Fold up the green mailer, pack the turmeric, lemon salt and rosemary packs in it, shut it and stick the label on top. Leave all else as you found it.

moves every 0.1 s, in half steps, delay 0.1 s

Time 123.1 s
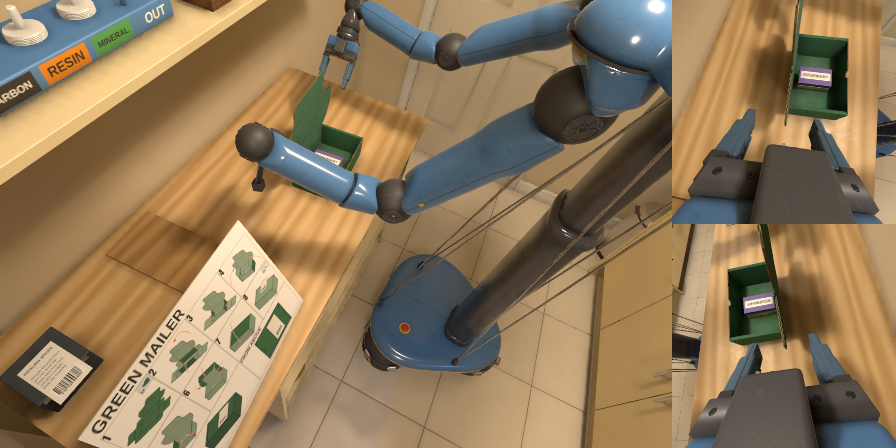C555 R511676503474574439407498537061e593637496 L480676426517575564592511463071e545655374

R490524480498500497460 L511522519497498483460
R496514489499500498468 L506512510499500491460
L502504503501500497460
L502500499500500500462
R503500501500502500500 L502498499500498500500
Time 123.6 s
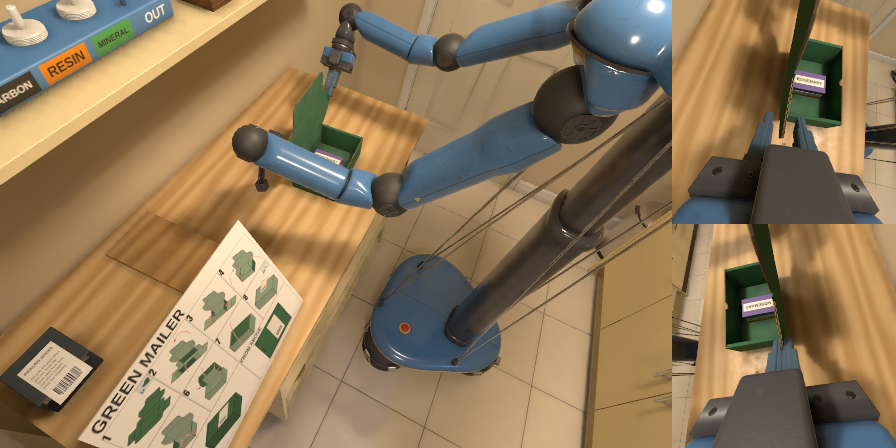C555 R509682498476574437407501537002e592636494 L482682430525574562593499464024e544653377

R504500500500510500500 L503498498501490502500
R508500498501522502500 L510500497499480503500
R515500493501536502500 L516500495498464501500
R519500489503550501500 L523500496500450500500
R520500483503560501500 L526500496500440500500
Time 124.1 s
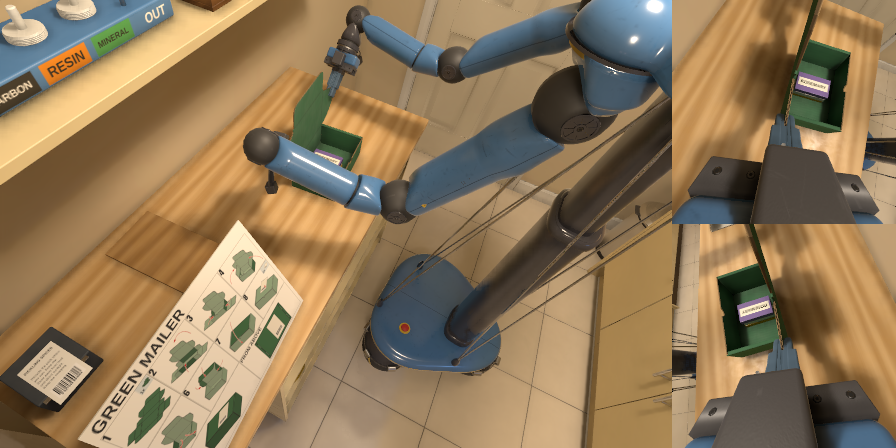C555 R510682498466574442414501552002e599645490 L483682429514574566598500479002e551658375

R519502481502566499500 L528500500499434498500
R515502479502568499500 L526502505499432498500
R512502477502568499500 L526502508499432498500
R509502476500568500500 L523502512499434498500
R506502475500568500500 L523502514499434498500
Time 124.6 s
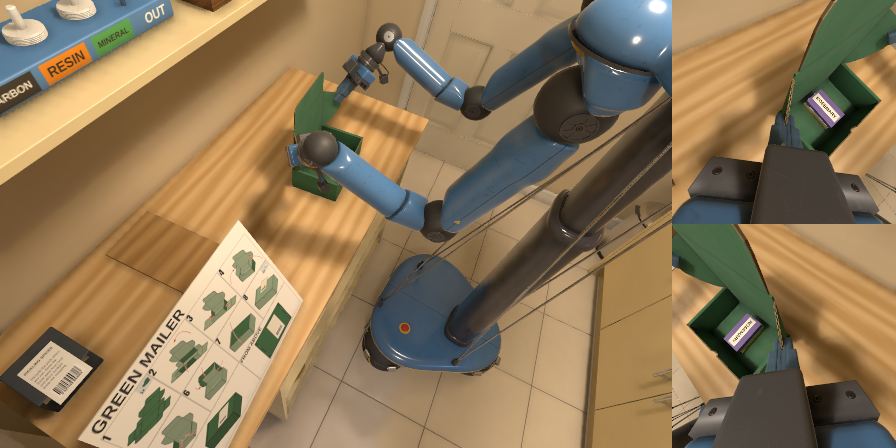C555 R515682492438574473460500592002e619663474 L491681430473574562592500540002e577669371

R505502474501564502500 L523502514501438502500
R506504475501560506500 L523504514503442505500
R506508475503554512500 L522508513507446508500
R507510477505548516500 L521510511510452513500
R510512478503542521500 L521512508512458516500
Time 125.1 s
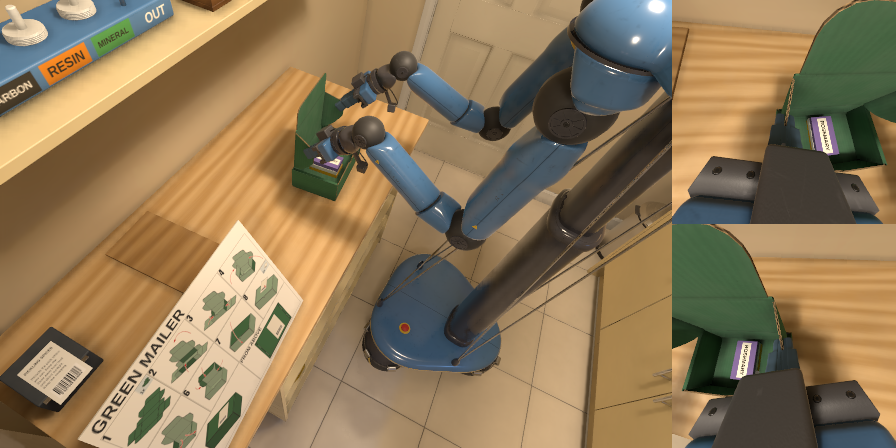C555 R517682485430570514519499598002e632669461 L497682434439570538554501584002e592671368

R512516481504532523500 L521516504514468520500
R515520486508518528500 L520520498515480526500
R520522490511508531500 L521522492515492528500
R522524494513502534500 L520524490514498531500
R520526495516500535500 L519528489514500536500
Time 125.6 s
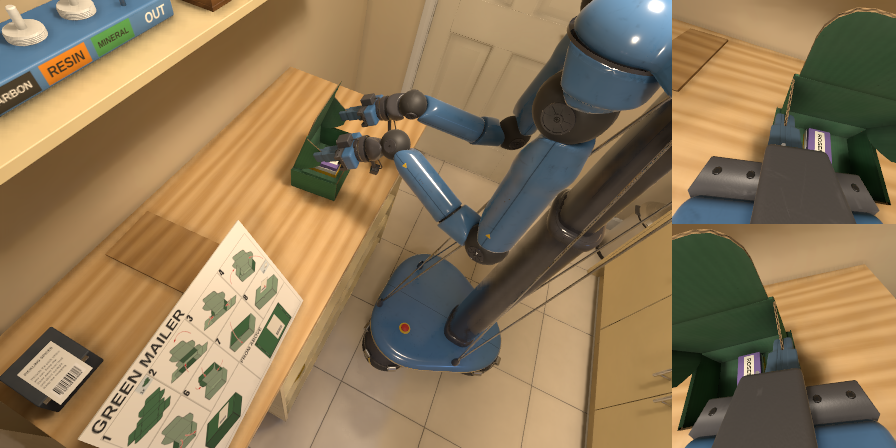C555 R521686481421549537543502590002e646671457 L503686434417548528531498595002e603671358

R519526496517498532500 L516528488511502533500
R515524498514498527500 L513524490510502529500
R510522501513498525500 L509522492508502525500
R507520500512500521500 L506520494506502522500
R506516499510500517500 L504518495506502517500
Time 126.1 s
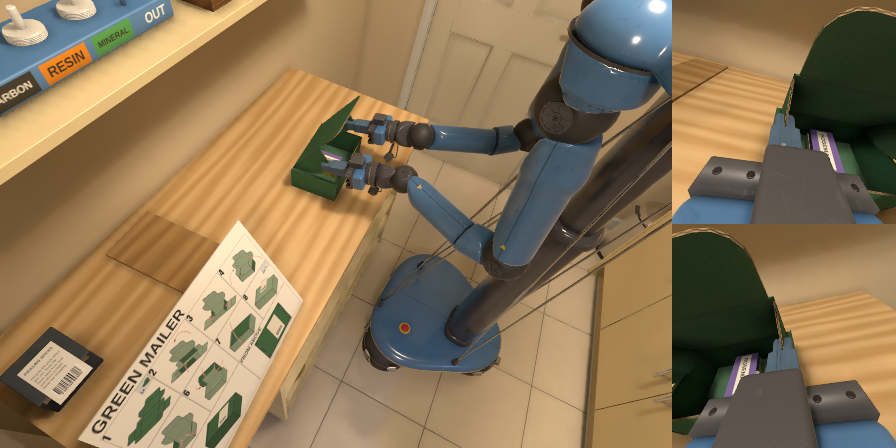C555 R525693479409518538539502592002e658672457 L507693432408518534534498594002e609670349

R504510500506500510500 L503510498504500511500
R500504500502500503500 L502504499502500503500
R500500500
hold
R498500501500500500540
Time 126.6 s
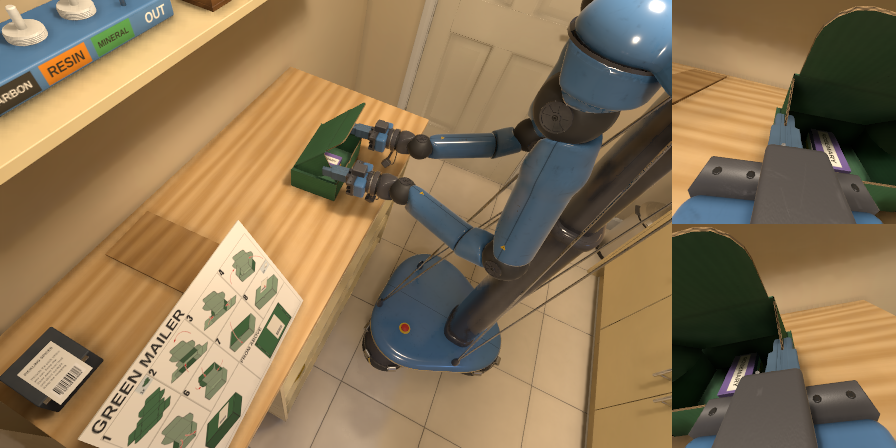C555 R526695479408508538539502592002e658672457 L508695432407508535535499594002e609670349

R498500501500500500540
R498500501500500500540
R500498500502500499540
R500498500502500499540
R498500501500502500540
R498500501500502500540
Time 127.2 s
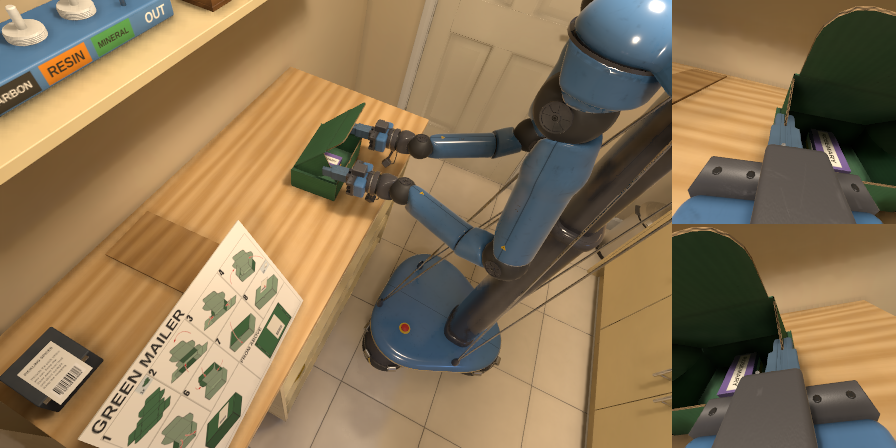C555 R527695479408509538538501592002e658672457 L508695432407509535535499594002e609670349

R500500500500500500540
R500498500500500500540
hold
hold
hold
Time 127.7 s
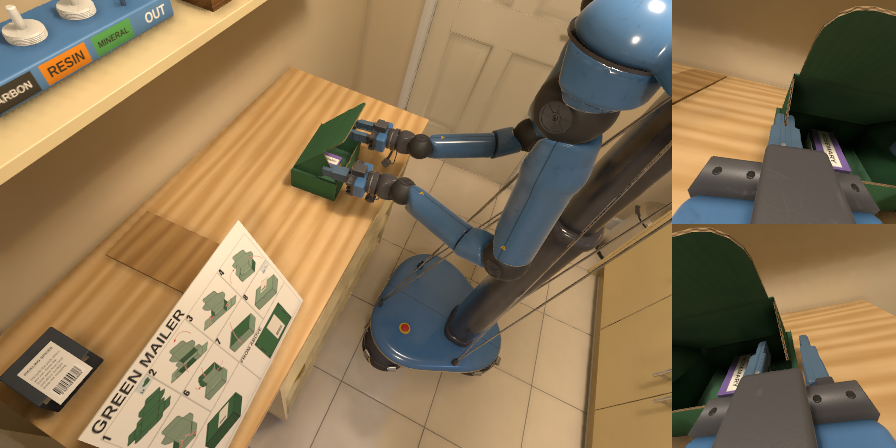C555 R526695479408509539539501592050e658672457 L508695432407509535535499594002e609670349

R502500499
R515500493
R532498488500500496500
R537498492497500488500
R531498498495498480500
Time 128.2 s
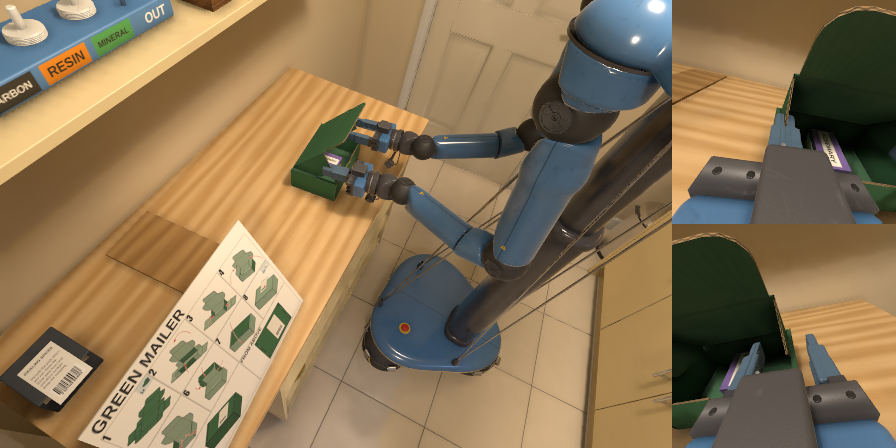C555 R530695478408510539539501592060e662671457 L508695432407509535535499594002e609670349

R529498501494498475500
R531500500495498473500
R526500508499494471500
R519496524507490468500
R516492535510490466500
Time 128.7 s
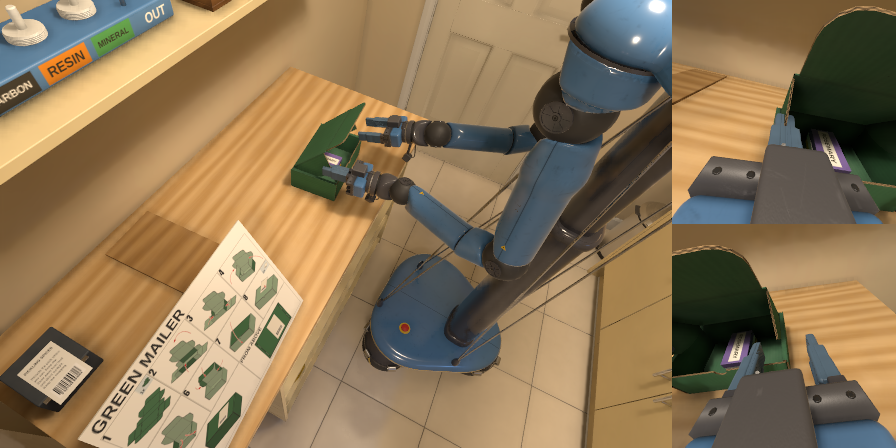C555 R538695478412530536537497593060e670670456 L508695432407509535535499594002e609670349

R516490535510486466500
R507478526515476467500
R499464517521464469500
R492454510523454472500
R487446501525446476500
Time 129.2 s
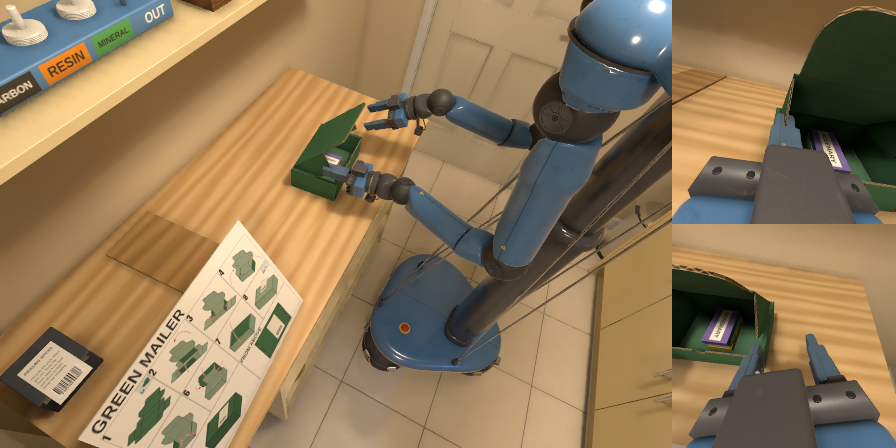C555 R541689486420555525512474596060e665671454 L508695432407509535535499594002e609670349

R484440496525442476500
R483440494525442476500
R484442496525442476500
R486440499525442476500
R485440498525442476500
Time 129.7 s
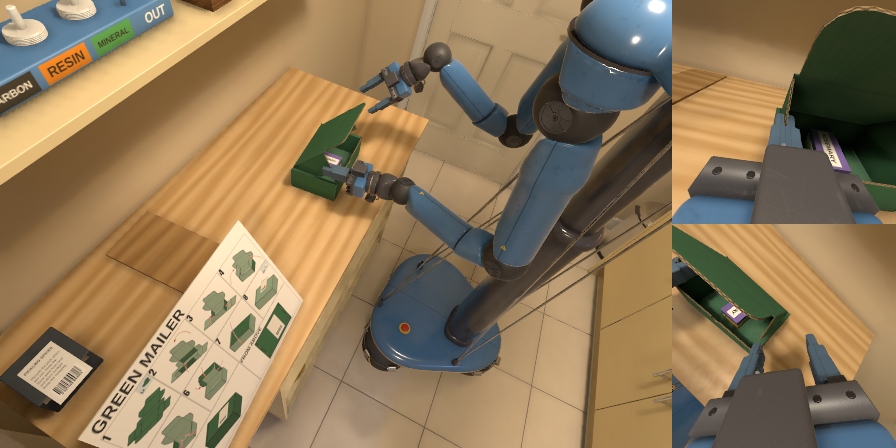C555 R537673486428570498456456578060e644671460 L508695432407509535535499594002e609670349

R484442493524442474500
R473454474520450479500
R459468448515464486500
R449486426507480489500
R444500415500492488500
